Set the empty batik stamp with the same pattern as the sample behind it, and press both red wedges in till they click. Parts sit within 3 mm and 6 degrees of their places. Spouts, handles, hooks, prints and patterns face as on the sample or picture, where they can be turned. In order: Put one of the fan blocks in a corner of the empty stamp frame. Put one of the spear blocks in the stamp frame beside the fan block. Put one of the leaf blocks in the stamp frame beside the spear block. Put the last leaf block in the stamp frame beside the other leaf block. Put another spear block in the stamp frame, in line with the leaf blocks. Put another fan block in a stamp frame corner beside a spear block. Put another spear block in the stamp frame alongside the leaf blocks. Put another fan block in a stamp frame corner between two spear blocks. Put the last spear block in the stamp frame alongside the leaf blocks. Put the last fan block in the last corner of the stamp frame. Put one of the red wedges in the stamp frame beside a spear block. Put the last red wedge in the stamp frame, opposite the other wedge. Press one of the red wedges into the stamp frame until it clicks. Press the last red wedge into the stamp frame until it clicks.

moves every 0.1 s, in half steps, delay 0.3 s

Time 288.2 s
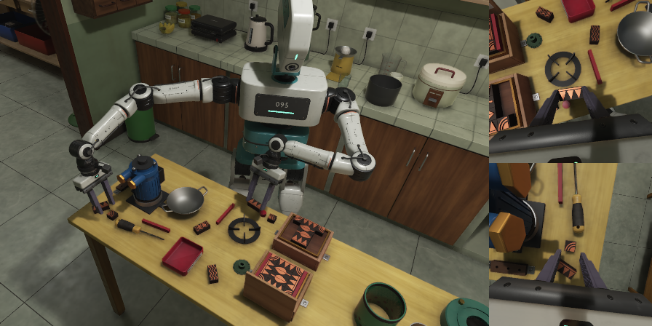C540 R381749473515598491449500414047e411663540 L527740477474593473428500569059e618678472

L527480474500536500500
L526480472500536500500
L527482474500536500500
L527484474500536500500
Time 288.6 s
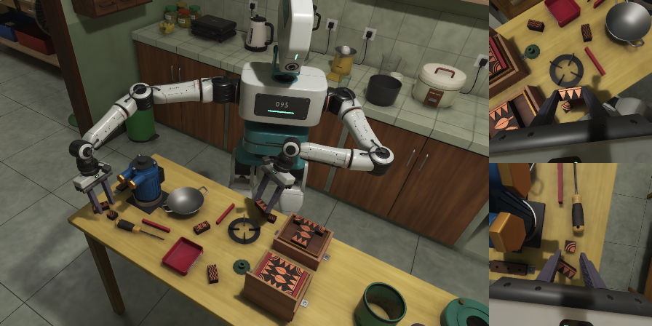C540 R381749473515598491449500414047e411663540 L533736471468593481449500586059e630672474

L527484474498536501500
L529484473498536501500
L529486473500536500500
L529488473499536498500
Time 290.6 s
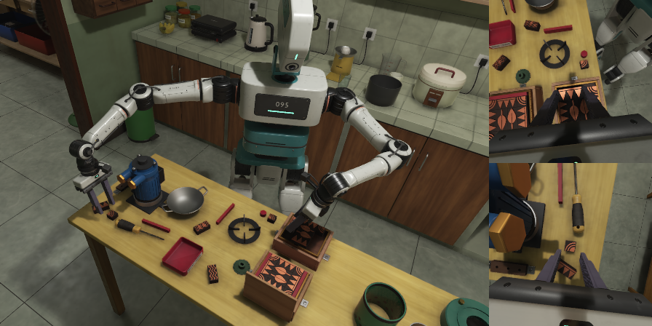C540 R381749473515598491449500414047e411663540 L557732449468593519551500586059e641670478

R501518502 L503520497
R501516502500502500500 L504516499
R500516500 L500518500
R499512498 L500518500
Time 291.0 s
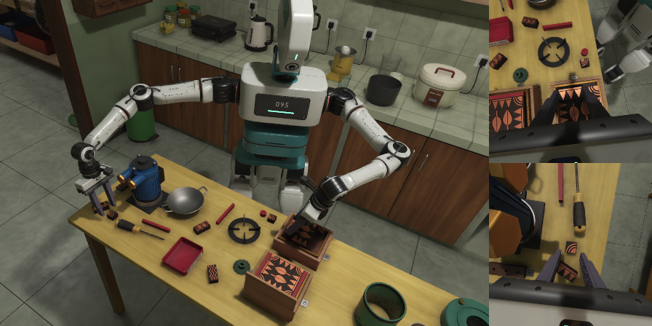C540 R382753474515598491449500414047e411664540 L558737448468593519551500586059e641673478

R500508500 L500514500
hold
hold
L500500500
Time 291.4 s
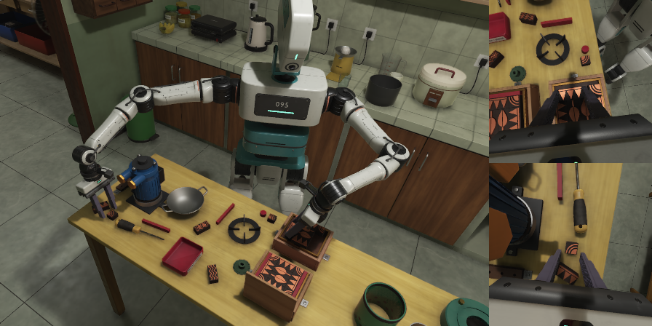C540 R382756474515598491448500415047e412665539 L558740448468593519551500586059e641674479

R500500500500500500460 L500500500500500500510
R500500500500500500460 L500500500500500500507
R500500500500500500460
hold
R500500500500500500460
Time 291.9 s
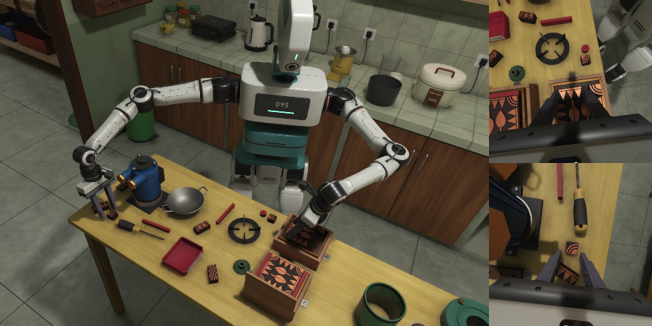C540 R382757474515598491448500415047e412665539 L558741448468593519551500586064e641674479

hold
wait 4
R500484500 L500492500
R500464500 L500482500
R500446500 L503472501
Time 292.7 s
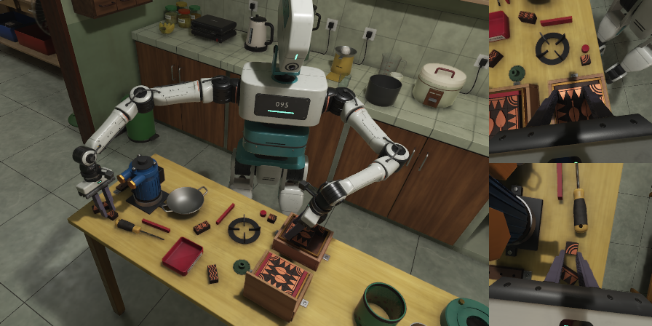C540 R382757474515598491448500415028e412665539 L558741448468593519551500586066e641674479

R500436500 L507468502500496500500e514478504
R500420500 L516470503501490504500
R500408500 L523474507504486505500
R504402499 L528482507504484505500
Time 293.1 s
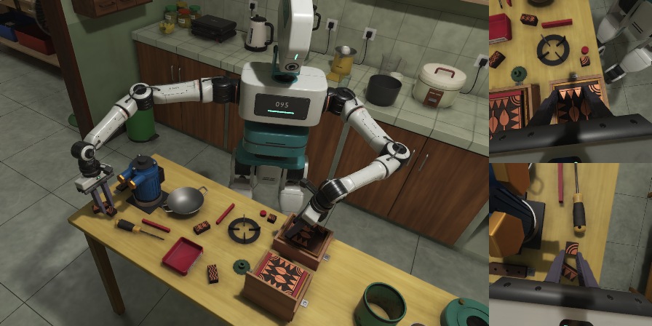C540 R382748474515598491448499415028e411662542 L558736448468593519551500586066e642671479

R512402498 L528486507502482506500
R536410494 L528488507503482508500
R558420490 L530488507503482508500
R573432485 L530490507502482506500
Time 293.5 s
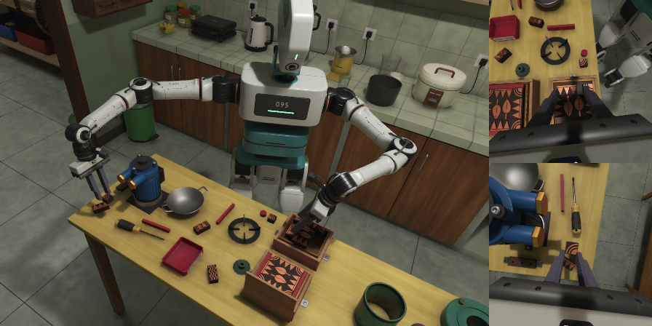C540 R382727474515598490448499415028e410658546 L563731449462591517541500591066e651670484

R583442482 L530490507502482506500
R591456481 L530490507503482508500
R597470481e503488497 L530490507503482508500
R599488480 L528490507502482506500
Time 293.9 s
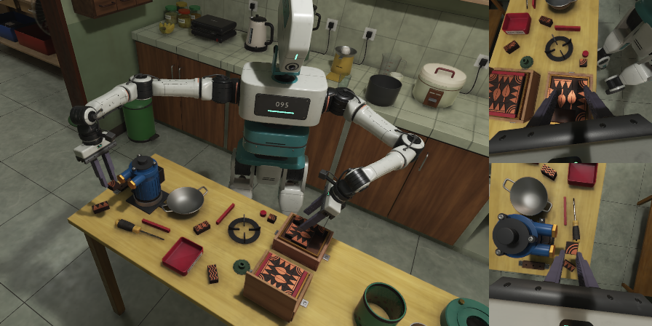C540 R396711471514599491448499415028e410656548 L570729451456589512528501596066e659670491

R601504480 L530490507502482506500
R602512482 L529492505502482506500
R602512482 L529492505500482506500
R601514480 L530492507501482508500
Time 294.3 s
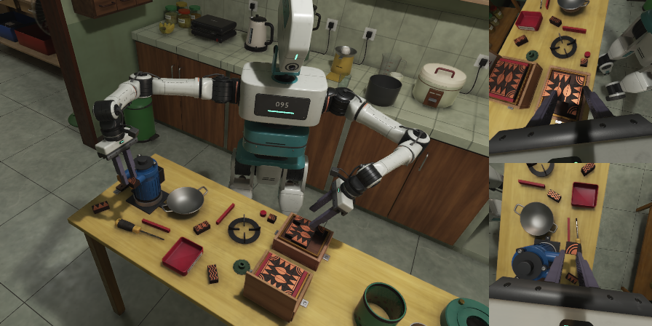C540 R417705467514599491448499415028e410655546 L576726452450586507514500599066e667669499

R601516480 L530494507501482508500
R601514480e511486460 L529494505500482506500
R601514480 L531494504500482506500
R599516480 L532494506500482506500
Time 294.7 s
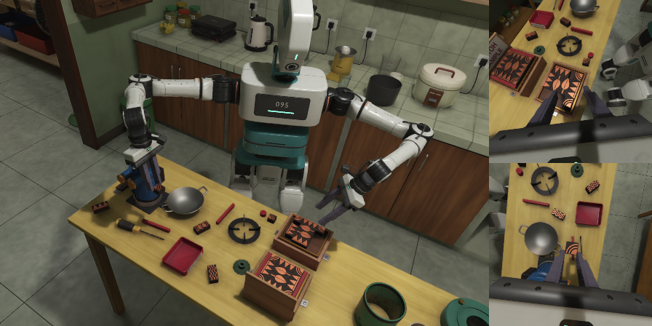C540 R439709462514599491448500415028e412654539 L583725454445583500500500600066e674668508

R599518480 L532494506498482507500
R599518480 L529496505498482507500
R601518480e531490438 L530496507500482506500
R601520480e537488436 L532498506500482506500
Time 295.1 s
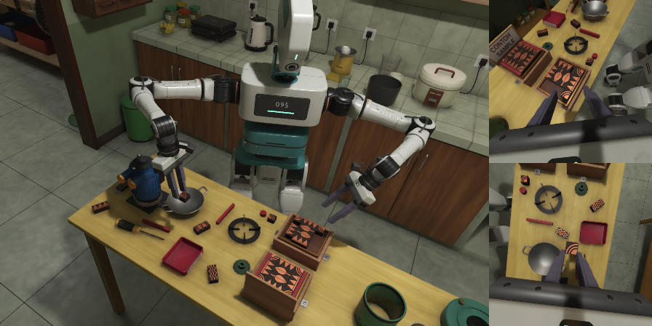C540 R461712458514599491448500415028e416651528 L590723455441581491486500599066e679666519

R599520480 L531498504498482507500
R597520481 L531498504498482507500
R599520480499498498500 L532498506498482505500
R599522480 L533498503498482505500
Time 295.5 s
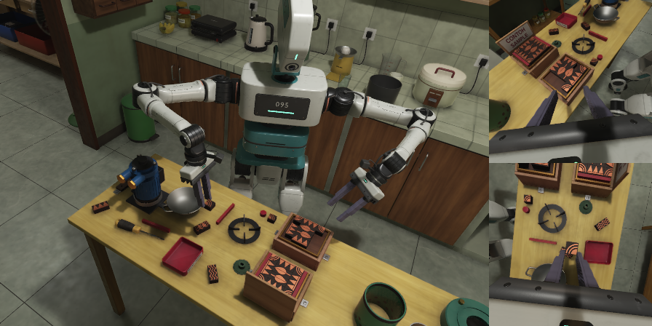C540 R484716453514599491448500415028e424649513 L597723456439577482472500596066e683663529

R599522480e567498438 L533498503496482508500
R599522480 L532498506496482508500
R599522480 L532500506498482505500
R599524480 L531500504498482505500
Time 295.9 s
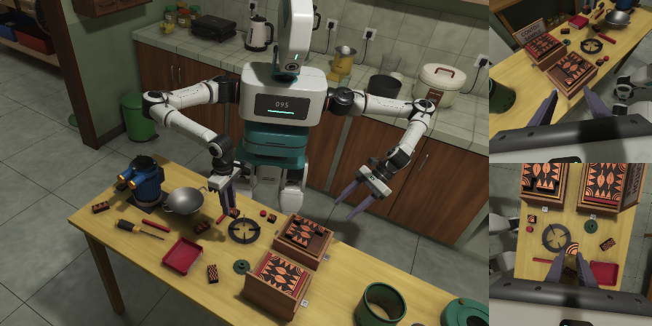C540 R506721449515599491449500414028e438650498 L604722457439574472458500591066e684659540

R597526481 L531500504496482506500
R591522483 L531500504496482506500
R583522484 L529500505498484505500
R567520485 L522500503497488503500
